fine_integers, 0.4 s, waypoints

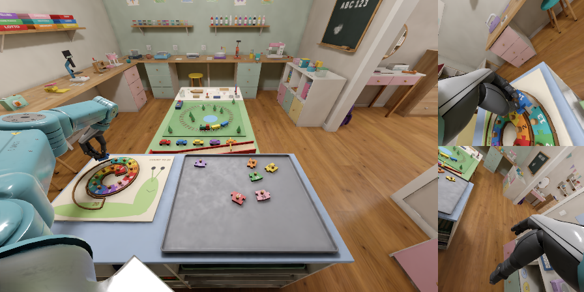R 311 -480 352, 0 0 -100, 100 0 0, 96, tips 15 -12 123, 21 106 124, 4 106 125. L 326 735 75, -9 -15 -98, 78 -63 2, 4, tips 15 -37 124, 24 -56 126, 7 -55 126. Base. Head 29 41. Camera 176 42 529, 66 37 -65, 49 -87 0
31112,-48044,35183,22203,22225,20,9600,1504,-1202,12307,2122,10563,12425,404,10632,12533,32555,73534,7536,27427,13123,-2275,366,1478,-3687,12422,2369,-5619,12551,681,-5487,12561,0,0,0,5142,7099

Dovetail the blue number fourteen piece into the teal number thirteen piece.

31115,-48053,35177,22211,22219,-8,9600,1500,-1198,12309,2123,10560,12426,403,10630,12534,32508,73625,6533,27426,13124,-2275,0,1454,-4309,12227,2278,-5262,12435,666,-5208,12442,2,6,-2,5028,7096
